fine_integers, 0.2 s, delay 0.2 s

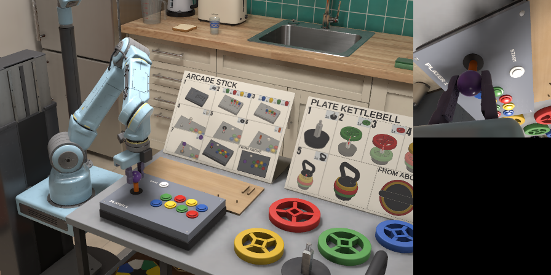R 444 -93 106, 0 0 -100, 17 99 0, 32. Camera 1314 -1195 912, -45 77 -44, 86 51 1
44398,-9261,10611,-2704,-31281,-48,3228

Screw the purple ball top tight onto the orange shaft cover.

45563,-10284,10607,-16990,-26389,57,2349
